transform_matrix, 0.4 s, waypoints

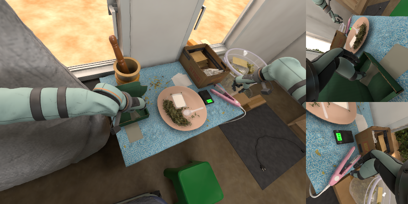R 572 -606 90, -17 -35 -92, 83 45 -32, 3, tips 13 28 104, 13 51 105, 6 37 63. L 570 -87 70, 25 4 -97, -16 99 0, 31, tips 13 -18 104, 18 -61 105, 3 -61 106. Base. Head -17 30. Camera 342 -29 535, 46 -26 -85, -25 -96 15
right matrix: -0.524 0.834 -0.171 0.572 0.824 0.446 -0.350 -0.606 -0.215 -0.325 -0.921 0.090; gripper: 0.003; thumb: 0.013 0.028 0.104; index: 0.013 0.051 0.105; middle: 0.006 0.037 0.063
left matrix: -0.956 -0.157 0.246 0.570 -0.152 0.988 0.040 -0.087 -0.249 0.000 -0.969 0.070; gripper: 0.031; thumb: 0.013 -0.018 0.104; index: 0.018 -0.061 0.105; middle: 0.003 -0.061 0.106
base: 0.000 0.000 0.000
head: -0.301 0.519

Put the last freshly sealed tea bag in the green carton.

right matrix: -0.524 0.834 -0.171 0.572 0.824 0.446 -0.350 -0.606 -0.216 -0.325 -0.921 0.090; thumb: 0.012 0.028 0.105; index: 0.013 0.051 0.106
left matrix: -0.982 -0.158 0.106 0.502 -0.158 0.987 0.014 -0.062 -0.107 -0.003 -0.994 0.071; gripper: 0.067; thumb: 0.013 0.001 0.104; index: 0.018 -0.079 0.105; middle: 0.003 -0.079 0.106
